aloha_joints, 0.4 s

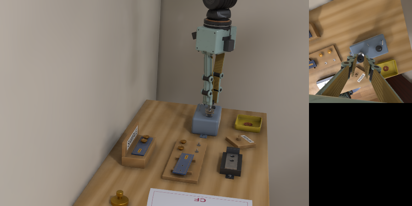R joints 41 31 120 0 29 168, 512 -426 981, 0 0 -100, -49 -87 0, 24. Torso joints 150. Camera 417 1122 1507, 17 -92 -34, -98 -20 5
[0.724, 0.548, 2.086, -0.001, 0.510, 2.930, 0.14, 0.150]

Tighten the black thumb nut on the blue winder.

[0.724, 0.549, 2.087, -0.001, 0.508, 2.934, 0.20, 0.150]
